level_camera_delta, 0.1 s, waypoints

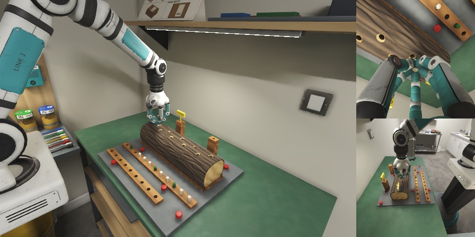R -79 393 786, 3 100 3, -41 -1 91, 7, tips 0 -12 145, 11 -4 146, 7 9 145, -7 9 146, -11 -4 145. Base. Camera 561, 2 43 90, 100 -4 0

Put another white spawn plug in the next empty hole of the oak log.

R510509504497500503493t500509495i487505491m492489492r508489492l512505493 B500501500
